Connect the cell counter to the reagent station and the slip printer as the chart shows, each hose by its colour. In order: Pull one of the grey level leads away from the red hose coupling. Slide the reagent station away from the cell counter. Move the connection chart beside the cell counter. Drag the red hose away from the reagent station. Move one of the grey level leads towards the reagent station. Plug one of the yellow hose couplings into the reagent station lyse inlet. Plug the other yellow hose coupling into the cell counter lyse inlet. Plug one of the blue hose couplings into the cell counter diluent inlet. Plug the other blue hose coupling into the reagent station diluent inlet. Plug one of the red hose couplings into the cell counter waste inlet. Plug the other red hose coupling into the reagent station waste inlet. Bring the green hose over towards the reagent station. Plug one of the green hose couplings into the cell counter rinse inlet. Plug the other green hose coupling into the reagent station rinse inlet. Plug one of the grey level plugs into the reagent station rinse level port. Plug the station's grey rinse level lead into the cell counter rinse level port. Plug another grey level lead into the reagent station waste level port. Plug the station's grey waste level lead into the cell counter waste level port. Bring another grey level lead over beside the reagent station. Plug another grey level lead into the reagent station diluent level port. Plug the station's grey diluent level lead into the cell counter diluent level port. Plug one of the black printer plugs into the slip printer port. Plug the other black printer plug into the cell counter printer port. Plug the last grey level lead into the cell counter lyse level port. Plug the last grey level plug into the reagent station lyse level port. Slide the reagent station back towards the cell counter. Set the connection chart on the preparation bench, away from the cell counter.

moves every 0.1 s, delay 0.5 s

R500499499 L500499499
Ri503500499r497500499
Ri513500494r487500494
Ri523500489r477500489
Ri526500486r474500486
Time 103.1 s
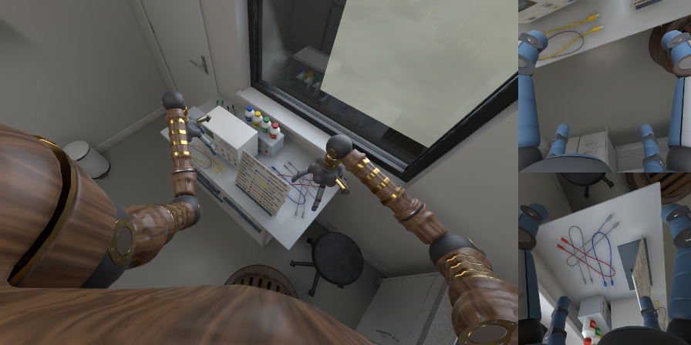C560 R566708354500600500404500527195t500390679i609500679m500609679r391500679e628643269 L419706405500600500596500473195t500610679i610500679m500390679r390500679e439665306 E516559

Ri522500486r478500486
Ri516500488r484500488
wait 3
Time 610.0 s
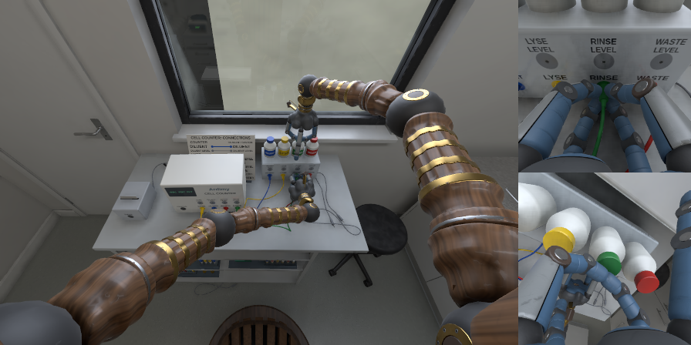C551 R549670442503600502597498476000t500492657i629500671m500506657r381500675e589570348 L550719420496537593570434529007t500514677i515496678m500488678r489499679e468645314 E500550

R539494470498482500500i505500496e539494480 L500491476t500501500i501500500
R528502464499481500500e537494479 L500486463t500499500i498500500
R517506459499481500500i505500496e533495479 L499480454t500498500m500501500r499499500
R508509456499482500500 L498470454t500498500r502499501
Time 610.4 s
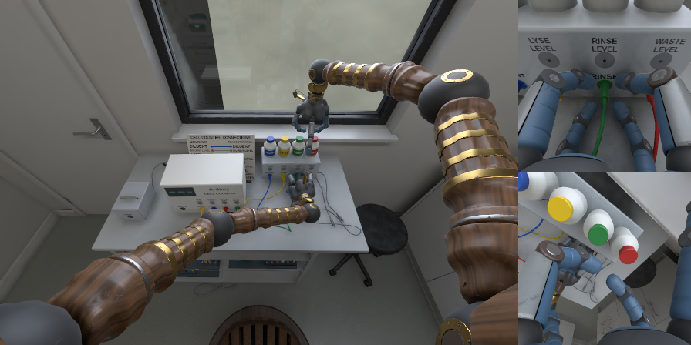C551 R561654437502600502600498493020t500479663i640500663m500519663r357500661e604556343 L550718418496537593570434529057t500539679i538500679m500462678r462500678e467646314 E500550

R503512456499482500500 L497465457r504499501
R500514458498482500500e520505485 L487464462r504500501
R498516460498482500500i502500498e515503488 L474466468r506500500
R494516462499482501500 L465470473500499500500r506501500
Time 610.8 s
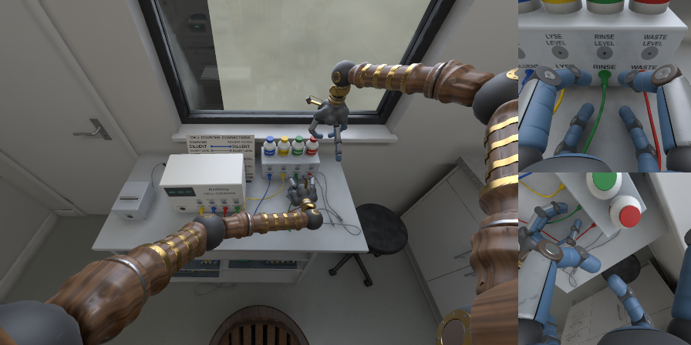C551 R574654422502600502598498522021t500479663i644500659m500520663r355500658e622552332 L549712404496537593569434529058t500539679i538500679m500461679r453500678e457651311 E500550

R492516462499482500500 L460473474498499500500e460506492
R490517461499482500500 L458474475497500500500e458503493
R488518461499482500500i503500497 L457475475496500500500
R485519462499481501500e504508497 L456477474495500501500
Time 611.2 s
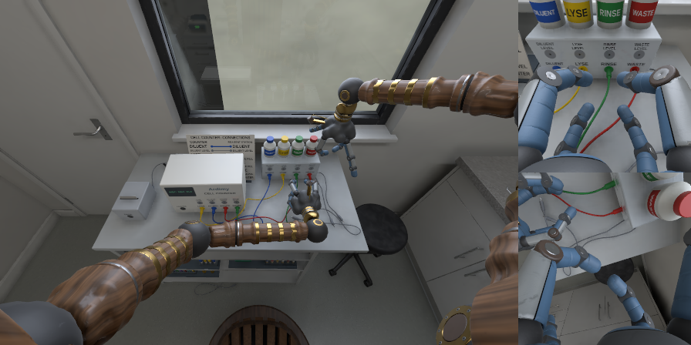C551 R575660404501600501588498548021t500479663i644500659m500520663r354500658e632551325 L544697389497537593570434529056t500538679i538500679m500462679r458499679e444655308 E500550

R482520464499481501500 L456478475495500501500
R476521467499482500500 L455479475495499500500
R470523470499482500500 L454481475494499500500
R463523475499482500500e483517518 L453483476494500501500
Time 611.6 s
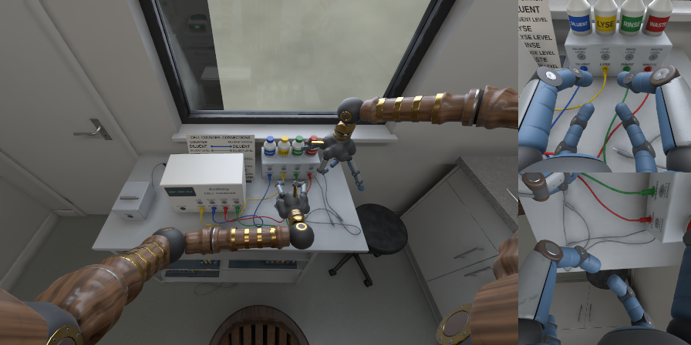C551 R571668387501600501570498571021t500479663i644500660m500520663r354500658e638553320 L527686377498542591569435531056t500538679i538500679m500462679r462500679e425657303 E500550

R458525479499482500500e478517522 L453484476494500501500
R457526482500484500500e473521524 L453484476494500500500
R460528483500486500500e474524522 L455485476495500500500
R473526488500491501500e481524514 L464489480497499501500
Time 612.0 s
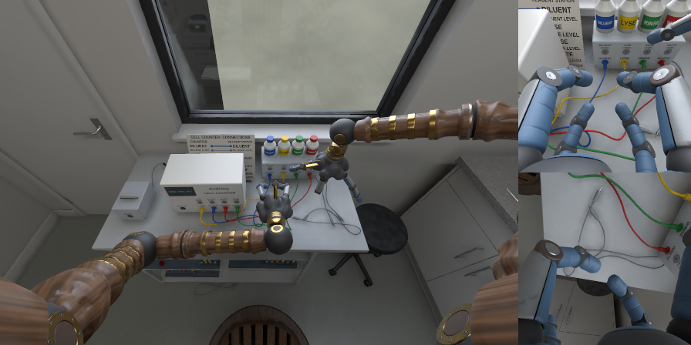C551 R562677373500600501547499588021t500479663i644500660m500520663r354500658e638557322 L509676366499549587570438536056t500538679i538500679m500462679r462500679e406655300 E500550

R488522494500495501500e490518507 L475492486498499501500
R498512498e495510503 L488495493
R501505499
L500500499
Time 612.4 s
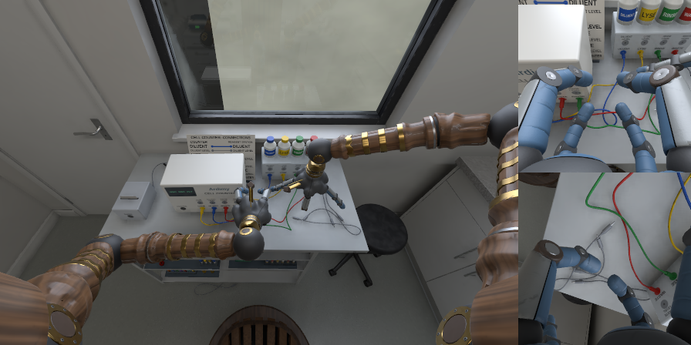C551 R544689365500600500524500597021t500479663i644500660m500520663r354500658e627566331 L490670355501556583570440539056t500538679i538500679m500462679r462500679e387648294 E500550

R500499499
R499501499
R499510501500501499500
R498522504500502499500
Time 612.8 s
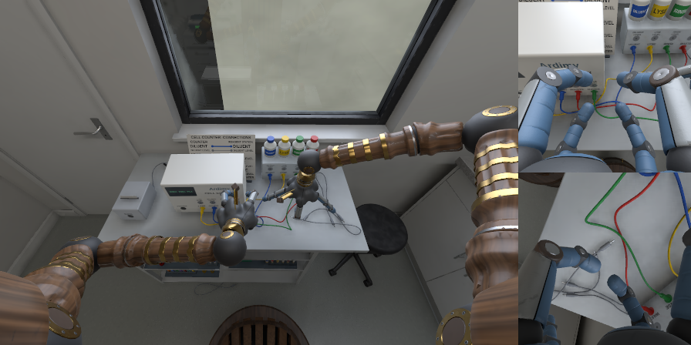C551 R541696364500600500519500598021t500479663i644500660m500520663r354500658e625571333 L483668352500557582570442541056t500538679i538500679m500462679r462500679e381645292 E500550

R496535507500504500500e488529505
R496544509500506500500e485534505
R497548507501506500500e484536504
R497546505501505500500e486536501
